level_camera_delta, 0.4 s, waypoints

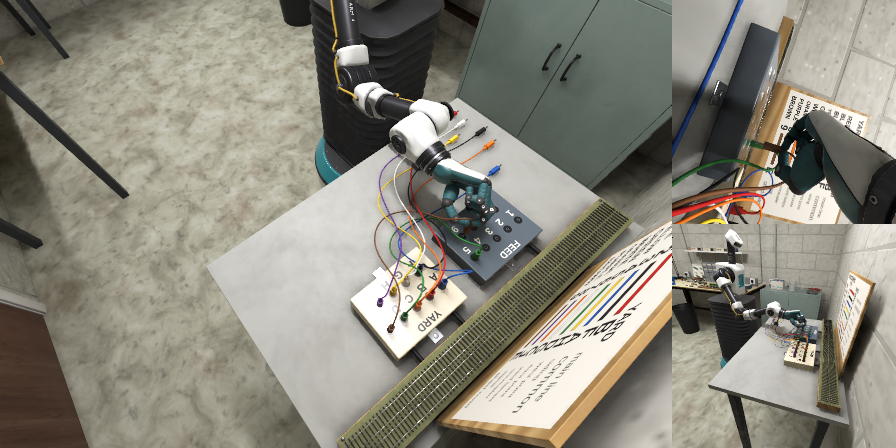R 234 602 307, 0 31 -95, 99 -12 -4, 0, tips 17 38 106, 19 53 108, 7 45 63, -10 43 56, -22 42 51. Base. Camera 694, -4 88 47, 100 5 0

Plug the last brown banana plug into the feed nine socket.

R500504500500500500500t501505497i501495497m500499501r500500500l501499500 B500500500
